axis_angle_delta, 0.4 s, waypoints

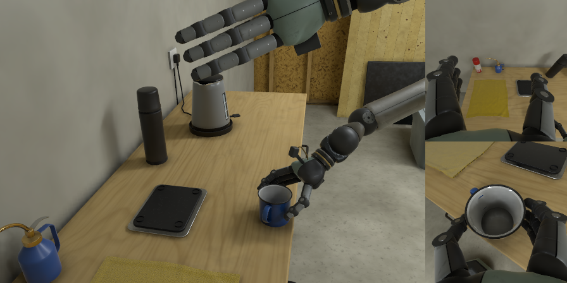R 409 403 51, 13 81 -58, 99 -16 0, 96, tips 0 -58 145, 23 56 147, 0 56 147, -23 56 147. L 236 670 526, 64 68 -36, 71 -70 -9, 126, tips 0 76 145, 23 -74 147, 0 -74 147, -23 -74 147. Camera -198 916 632, 78 -43 -45, -50 -86 -5

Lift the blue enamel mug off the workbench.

right position: 0.1 0.0 -0.1; rotation: -0.19 -0.61 -0.77 0.1; gripper: 8.6; thumb: 0.0 0.4 0.0; index: 0.0 -0.7 0.0; middle: 0.0 -0.7 0.0; ring: 0.0 -0.7 0.0
left position: 0.0 -0.1 0.1; rotation: 0.90 -0.44 -0.05 0.1
